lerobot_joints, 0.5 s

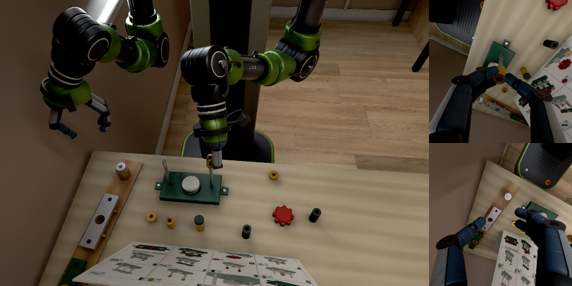R joints 4 -3 139 -34 -107 -143, 399 -301 996, 0 -1 -100, -51 86 -1, 50, tips 0 -34 145, 12 33 147, -12 33 147. L joints -43 1 121 -33 -98 -125, 408 -11 924, 0 -7 -100, 93 38 -3, 11, tips 0 15 145, 12 -12 146, -12 -14 146. Torso joints 634. Base. Camera 817 53 1542, -59 -8 -80, -10 99 -2
{"right_j1.pos": 3.5, "right_j2.pos": -3.2, "right_j3.pos": 139.3, "right_j4.pos": -34.2, "right_j5.pos": -107.2, "right_j6.pos": -143.1, "right_grip.pos": 40, "right_thumb_x.pos": 0.0, "right_thumb_y.pos": -34.4, "right_thumb_z.pos": 145.5, "right_index_x.pos": 11.5, "right_index_y.pos": 32.6, "right_index_z.pos": 146.6, "right_middle_x.pos": -11.5, "right_middle_y.pos": 32.6, "right_middle_z.pos": 146.6, "left_j1.pos": -42.9, "left_j2.pos": 1.1, "left_j3.pos": 120.5, "left_j4.pos": -33.4, "left_j5.pos": -98.5, "left_j6.pos": -125.5, "left_grip.pos": 8, "left_thumb_x.pos": 0.0, "left_thumb_y.pos": 15.1, "left_thumb_z.pos": 144.6, "left_index_x.pos": 11.5, "left_index_y.pos": -11.7, "left_index_z.pos": 146.0, "left_middle_x.pos": -11.5, "left_middle_y.pos": -13.5, "left_middle_z.pos": 146.3, "t1.pos": 633.8, "forward.pos": 0.0, "left.pos": 0.0, "turn_left.pos": 0.0}

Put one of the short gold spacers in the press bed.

{"right_j1.pos": 3.6, "right_j2.pos": -3.2, "right_j3.pos": 139.3, "right_j4.pos": -34.2, "right_j5.pos": -107.2, "right_j6.pos": -143.2, "right_grip.pos": 40, "right_thumb_x.pos": 0.0, "right_thumb_y.pos": -34.6, "right_thumb_z.pos": 145.3, "right_index_x.pos": 11.5, "right_index_y.pos": 32.1, "right_index_z.pos": 146.5, "right_middle_x.pos": -11.5, "right_middle_y.pos": 32.1, "right_middle_z.pos": 146.5, "left_j1.pos": -42.8, "left_j2.pos": -0.7, "left_j3.pos": 117.2, "left_j4.pos": -33.1, "left_j5.pos": -94.2, "left_j6.pos": -122.7, "left_grip.pos": 0, "left_thumb_x.pos": 0.0, "left_thumb_y.pos": 4.7, "left_thumb_z.pos": 141.0, "left_index_x.pos": 11.5, "left_index_y.pos": -3.6, "left_index_z.pos": 142.8, "left_middle_x.pos": -11.5, "left_middle_y.pos": -4.3, "left_middle_z.pos": 143.0, "t1.pos": 633.8, "forward.pos": 0.0, "left.pos": 0.0, "turn_left.pos": 0.0}
